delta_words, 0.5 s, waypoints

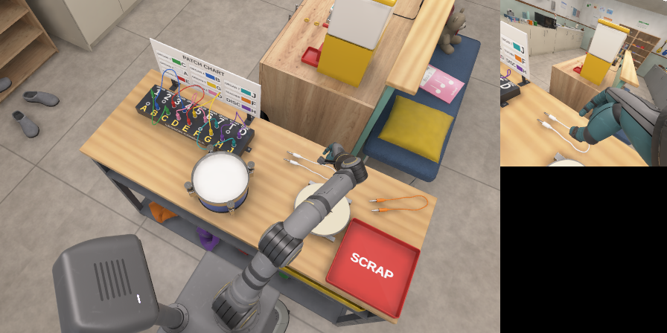R 250 1023 553, -39 90 17, 40 0 92, 13, tips 12 21 104, 13 57 105, 5 36 62. Base. Camera 1259, 0 89 45, 100 0 0

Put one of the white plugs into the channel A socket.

R left 18 down 191 away 74 tipaway 8 tipleft 18 open 1t500500500i500500500m500500499 B500500500
